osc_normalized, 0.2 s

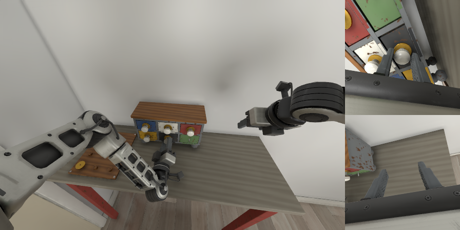R 472 -216 236, 56 2 -83, 5 -100 0, 62. L 478 98 78, 100 4 0, -2 64 -77, 36. Base. Camera 125 14 526, 78 12 -62, 16 -99 0

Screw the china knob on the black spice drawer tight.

[0.000, 0.000, 0.000, 0.000, 0.000, 0.000, -0.14, -0.002, -0.006, 0.001, -0.458, -0.006, 0.000, 0.35, 0.000, 0.000, 0.000]
